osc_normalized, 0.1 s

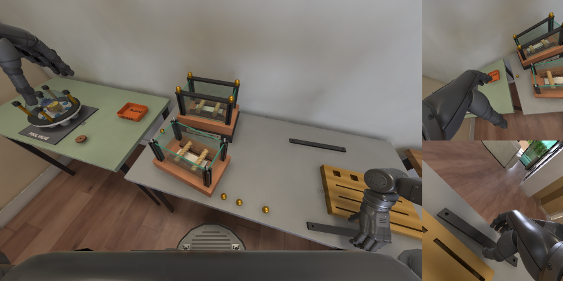R 135 -513 49, 0 0 -100, -99 10 0, 53, tips 15 13 125, 21 81 125, 4 81 125, -13 81 122, -28 83 109. L 370 357 473, 0 0 -100, -100 0 0, 96, tips 15 12 123, 21 -106 124, 4 -106 125, -13 -107 122, -28 -104 102. Base. Head 0 51. Camera 67 -1 650, 62 0 -78, 0 -100 0

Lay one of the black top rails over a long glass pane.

[-0.001, -0.005, -0.008, 0.000, 0.000, 0.000, -0.11, 0.000, 0.000, 0.000, 0.000, 0.000, 0.000, 0.000, 0.000, 0.000, 0.000, 0.000, 0.000, 0.000, 0.000, 0.000, 0.000, 0.000, 0.000, 0.000, 0.000, 0.000, -1.00, 0.000, 0.000, 0.000, 0.000, 0.000, 0.000, 0.000, 0.000, 0.000, 0.000, 0.000, 0.000, 0.000, 0.000, 0.000, 0.000, 0.000, 0.000, 0.000, 0.000]
